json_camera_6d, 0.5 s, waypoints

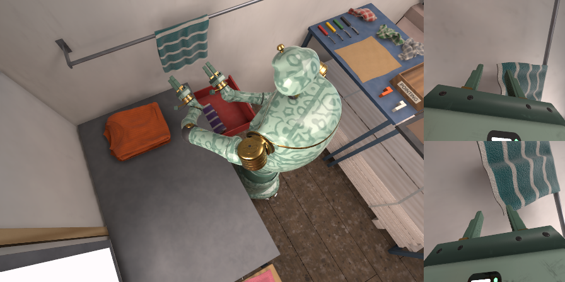R -31 -427 1206, -63 -75 -20, 33 -3 -94, 51. L -225 -339 1174, -64 -74 -20, 33 -3 -94, 48. Base. Camera 1996, 1 -37 -93
{"right": {"position": [-0.031, -0.427, 1.206], "rotation": [-0.701, 0.661, -0.268, 0.331, -0.031, -0.943], "gripper": 0.051}, "left": {"position": [-0.225, -0.339, 1.174], "rotation": [-0.689, 0.675, -0.264, 0.331, -0.031, -0.943], "gripper": 0.048}, "base": [0.000, 0.000, 0.000]}

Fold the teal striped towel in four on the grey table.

{"right": {"position": [-0.034, -0.447, 1.197], "rotation": [-0.741, 0.620, -0.257, 0.382, 0.074, -0.921], "gripper": 0.048}, "left": {"position": [-0.228, -0.363, 1.171], "rotation": [-0.723, 0.643, -0.254, 0.386, 0.070, -0.920], "gripper": 0.048}, "base": [0.000, 0.000, 0.000]}
